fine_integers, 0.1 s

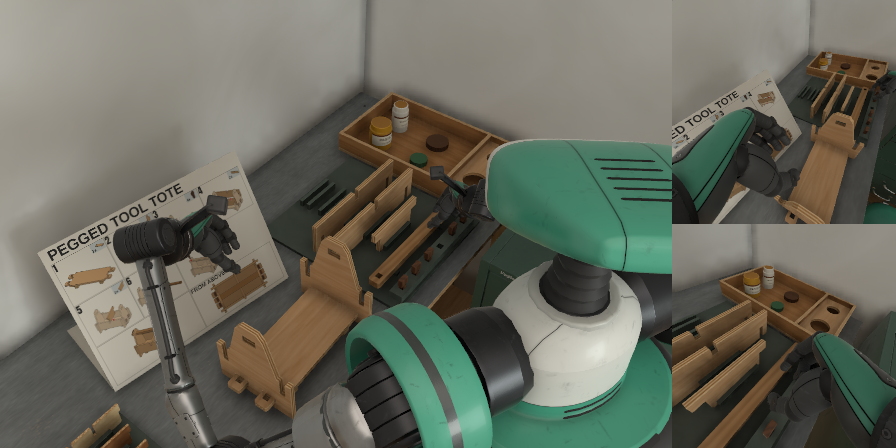R 538 -209 112, 34 32 -88, 69 -72 0, 21, tips 16 22 124, 15 72 126, 6 43 74, -10 40 66, -21 39 59. L 438 269 317, -14 -48 -87, -97 26 1, 34, tips 15 -23 124, 21 -71 125, 4 -71 125, -12 -72 122, -27 -74 109. Base. Camera -311 471 1131, 63 -33 -70, -46 -89 0
53772,-20934,11223,-26793,-10780,-6655,2064,1551,2185,12404,1524,7173,12555,645,4325,7420,-982,4008,6584,-2091,3936,5945,43783,26939,31664,16434,-21323,4269,3359,1468,-2252,12442,2098,-7096,12498,409,-7126,12528,-1244,-7215,12165,-2737,-7395,10909,0,0,0

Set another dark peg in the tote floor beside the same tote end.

53777,-23797,11290,-27849,-8737,-6912,2049,1537,2198,12403,1510,7165,12554,639,4312,7380,-989,4000,6549,-2137,3936,5881,43784,26937,31690,16436,-21326,4267,3340,1465,-2238,12474,2096,-7115,12501,411,-7113,12494,-1247,-7210,12168,-2731,-7341,10896,-3,-4,-1
